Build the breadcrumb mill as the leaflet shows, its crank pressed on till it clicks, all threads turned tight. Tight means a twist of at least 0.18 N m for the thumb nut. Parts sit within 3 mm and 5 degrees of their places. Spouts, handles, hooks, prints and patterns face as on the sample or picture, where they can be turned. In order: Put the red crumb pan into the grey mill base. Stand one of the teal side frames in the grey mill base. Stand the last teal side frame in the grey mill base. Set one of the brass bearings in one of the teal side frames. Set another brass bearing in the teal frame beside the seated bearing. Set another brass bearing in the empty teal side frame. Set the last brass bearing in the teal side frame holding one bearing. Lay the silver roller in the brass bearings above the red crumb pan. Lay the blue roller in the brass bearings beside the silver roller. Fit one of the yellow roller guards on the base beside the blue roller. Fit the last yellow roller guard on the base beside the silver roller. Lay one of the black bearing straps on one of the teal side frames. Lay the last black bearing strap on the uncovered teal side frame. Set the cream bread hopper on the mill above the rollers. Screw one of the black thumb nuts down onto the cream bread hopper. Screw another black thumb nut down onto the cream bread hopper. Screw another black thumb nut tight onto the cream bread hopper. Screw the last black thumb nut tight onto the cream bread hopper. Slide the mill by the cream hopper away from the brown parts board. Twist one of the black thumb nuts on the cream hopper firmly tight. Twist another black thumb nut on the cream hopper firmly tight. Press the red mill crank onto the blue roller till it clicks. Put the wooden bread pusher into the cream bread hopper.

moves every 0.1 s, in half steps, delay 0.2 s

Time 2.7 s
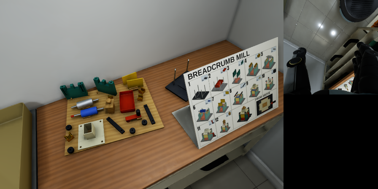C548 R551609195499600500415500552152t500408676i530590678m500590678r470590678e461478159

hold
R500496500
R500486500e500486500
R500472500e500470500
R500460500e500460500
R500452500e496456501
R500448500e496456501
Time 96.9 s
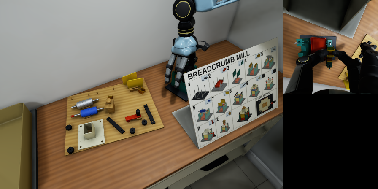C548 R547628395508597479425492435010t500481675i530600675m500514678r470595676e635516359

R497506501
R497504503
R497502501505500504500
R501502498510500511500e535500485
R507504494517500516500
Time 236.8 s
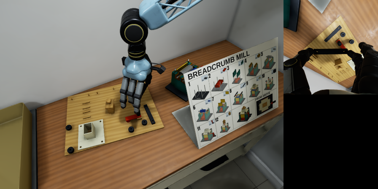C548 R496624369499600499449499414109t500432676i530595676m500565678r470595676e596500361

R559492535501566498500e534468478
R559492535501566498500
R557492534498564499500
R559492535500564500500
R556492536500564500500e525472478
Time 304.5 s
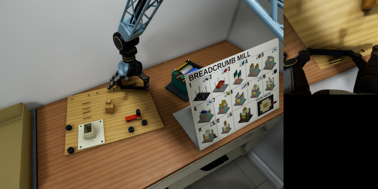C548 R482653403499600500401499516111t500430676i530624658m500564678r470625657e533499344

Rt500520501i500492506m500474499r500495503
Ri500492506r500498501
Ri500492505m500473499r500501499
Ri500492505r500503498
Rt500519501i500493504
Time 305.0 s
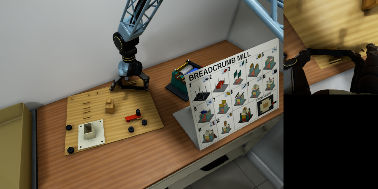C548 R482653403499600500401499516109t500430676i530611668m500562678r470604673e533499344

Rt500518501i500492504m500474499
R500492500t500517501m500476499
R500484500t500516501i500494503m500477499
R509476500502502501500i500494502
R521472498500506500500t500515501m500478500
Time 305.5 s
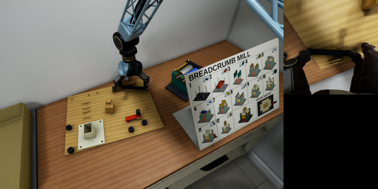C548 R482653403499600500401499516109t500430676i530600674m500562678r470604673e533498344

R536466498500512500500i500497501
R550464496500516500500m500479500
R563460495500520500500t500514501
R577456495500522500500
R589452496498526499500
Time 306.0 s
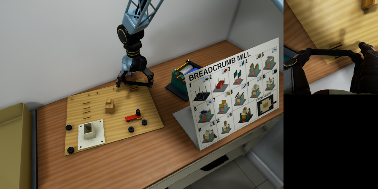C548 R489645403499600501403499524109t500430676i530595676m500563678r470604673e538490341

R596448494498530499500
R599446493498530499500
R597448493498530499500
R597452493498530499500
R595456494498528499500
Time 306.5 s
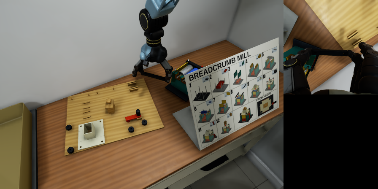C548 R513632401499600501412498548109t500430676i530595676m500563678r470604673e551474335

R588464495498526499500
R579474495498524499500
R561488496498518499500
R545500496501514498500
R529512498501510498500
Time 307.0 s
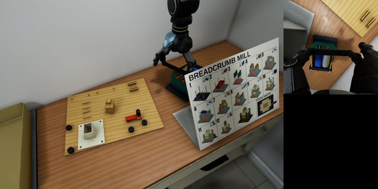C548 R537621399498600501427498569109t500430676i530594676m500563678r470604673e563463329

R518518499
R508518501
R502514501
R500508500
hold
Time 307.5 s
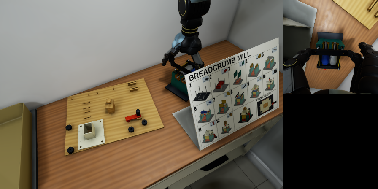C548 R545624399499600501433499574109t500430676i530594676m500563678r470604673e565464330

R500500500
hold
hold
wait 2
R500500500500502500500
R496500498501502498500
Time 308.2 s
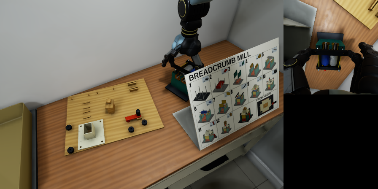C548 R544625399499600501432499574109t500430676i530594676m500563678r470605673e565464330

R495502498502502496500
R495502498503502497500
hold
R500500500
R500502500
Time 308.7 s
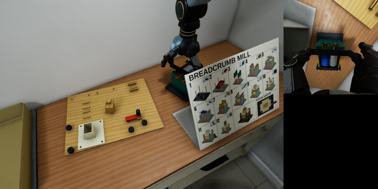C548 R543625399501600503434499575109t500430676i530594676m500563678r470605672e562464329

R500506500
R501510498
R501512498
R500512500
R500510500
